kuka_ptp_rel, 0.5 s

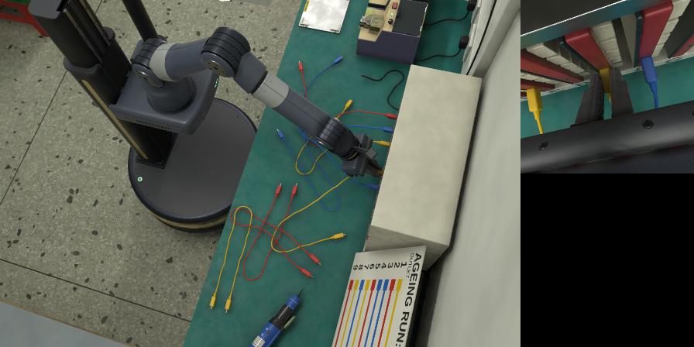R joints 12 56 63 17 24 -25, 749 -113 830, 61 0 -79, 0 -100 0, 11. Torso joints 418. Base. Camera 753 -694 2248, -21 32 -92, 95 30 -11

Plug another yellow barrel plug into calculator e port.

PTP_REL {A1 0.03, A2 0.06, A3 -0.13, A4 0.19, A5 0.11, A6 -0.23}
GRIP(23.8)
SET_base({forward -0.3, left 0.0, turn_left -0.01})
